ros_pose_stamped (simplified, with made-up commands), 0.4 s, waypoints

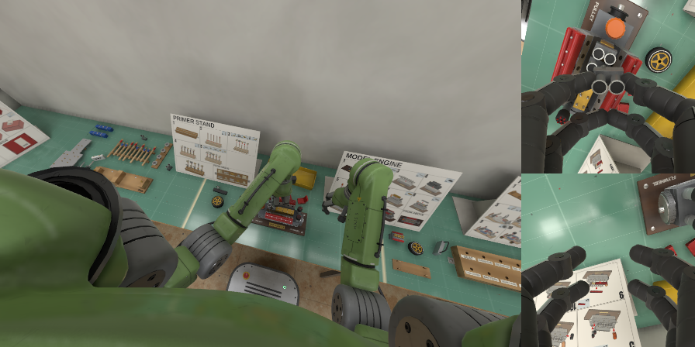R 401 -189 190, 0 -1 -100, 26 97 -1, 38, tips 18 -27 147, 18 27 146, -18 27 147, -18 -27 147. L 403 30 193, 0 1 -100, 91 40 0, 19, tips 18 17 146, 18 -18 146, -18 -6 142, -18 6 142. Base. Camera 98 17 851, 50 13 -85, 26 -97 0
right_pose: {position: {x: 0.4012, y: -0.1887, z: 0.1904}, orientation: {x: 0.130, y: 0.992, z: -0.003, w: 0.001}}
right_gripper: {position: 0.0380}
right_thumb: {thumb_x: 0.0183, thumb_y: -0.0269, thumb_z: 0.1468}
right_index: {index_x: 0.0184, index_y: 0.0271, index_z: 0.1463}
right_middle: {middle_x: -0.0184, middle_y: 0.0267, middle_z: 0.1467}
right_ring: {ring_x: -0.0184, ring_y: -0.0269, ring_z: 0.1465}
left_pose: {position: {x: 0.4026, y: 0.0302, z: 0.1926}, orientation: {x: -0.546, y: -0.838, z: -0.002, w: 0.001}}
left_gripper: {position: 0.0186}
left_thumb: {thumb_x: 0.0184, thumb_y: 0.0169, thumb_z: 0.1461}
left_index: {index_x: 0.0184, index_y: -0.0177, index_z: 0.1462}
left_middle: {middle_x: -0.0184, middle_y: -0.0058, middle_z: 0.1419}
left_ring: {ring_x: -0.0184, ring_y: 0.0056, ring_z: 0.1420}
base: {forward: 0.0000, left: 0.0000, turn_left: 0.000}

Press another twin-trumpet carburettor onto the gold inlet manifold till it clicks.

right_pose: {position: {x: 0.4013, y: -0.1891, z: 0.1902}, orientation: {x: 0.130, y: 0.992, z: -0.004, w: 0.001}}
right_gripper: {position: 0.0377}
right_thumb: {thumb_x: 0.0183, thumb_y: -0.0270, thumb_z: 0.1468}
right_index: {index_x: 0.0184, index_y: 0.0272, index_z: 0.1463}
right_middle: {middle_x: -0.0184, middle_y: 0.0263, middle_z: 0.1466}
right_ring: {ring_x: -0.0184, ring_y: -0.0270, ring_z: 0.1464}
left_pose: {position: {x: 0.3870, y: 0.0019, z: 0.1686}, orientation: {x: -0.702, y: -0.712, z: 0.001, w: 0.003}}
left_gripper: {position: 0.0040}
left_thumb: {thumb_x: 0.0184, thumb_y: 0.0019, thumb_z: 0.1398}
left_index: {index_x: 0.0184, index_y: 0.0053, index_z: 0.1367}
left_middle: {middle_x: -0.0184, middle_y: 0.0032, middle_z: 0.1371}
left_ring: {ring_x: -0.0184, ring_y: -0.0032, ring_z: 0.1372}
base: {forward: 0.0000, left: 0.0002, turn_left: 0.000}
